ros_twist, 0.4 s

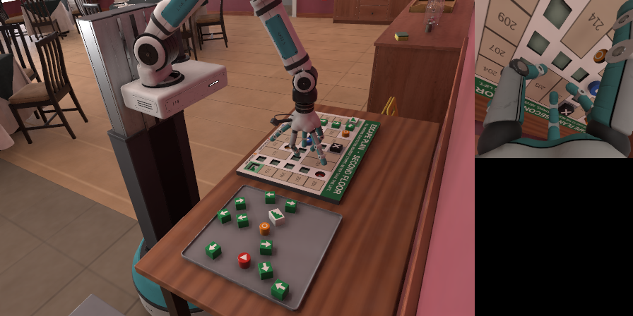R 494 195 64, 0 1 -100, 18 98 1, 46, tips 0 -31 147, 111 -36 131, 18 25 146, -18 25 147, -111 -36 131. Base. Camera 956 -676 689, -55 63 -55, 78 61 -9

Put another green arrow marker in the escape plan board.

twist: {linear: {x: 0.091, y: -0.240, z: 0.001}, angular: {x: 0.01, y: -0.01, z: 0.53}}
gripper: {position: 0.047}
thumb: {thumb_x: 0.000, thumb_y: 0.000, thumb_z: 0.000}
index: {index_x: 0.002, index_y: -0.001, index_z: -0.002}
middle: {middle_x: 0.000, middle_y: 0.000, middle_z: 0.000}
ring: {ring_x: 0.000, ring_y: 0.000, ring_z: 0.000}
little: {little_x: -0.002, little_y: -0.001, little_z: -0.002}
cmd_vel: {linear: {x: 0.000, y: 0.000}, angular: {z: 0.000}}
